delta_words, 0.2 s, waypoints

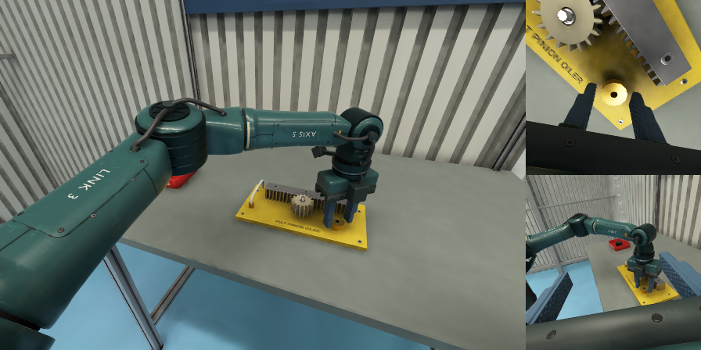R 325 87 155, -81 7 58, 57 -10 82, 110. L 167 343 379, 0 100 0, 95 0 30, 43. Base. Camera 382, 0 52 86, 100 0 0

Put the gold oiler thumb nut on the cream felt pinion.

L down 9 close 40 B500500500
